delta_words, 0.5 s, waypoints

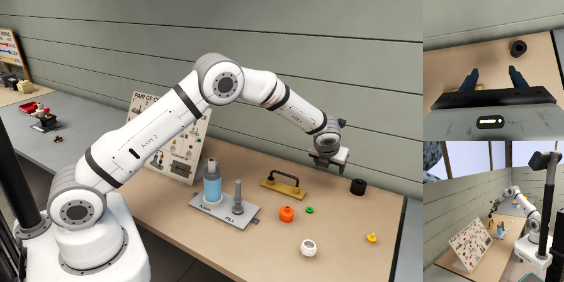R 386 558 821, 34 83 43, 78 1 -63, 69. Base. Camera 679, -1 48 88, 100 3 0

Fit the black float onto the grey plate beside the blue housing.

R right 122 down 50 away 10 tipaway 2 cw 9 tipright 2 B500500500
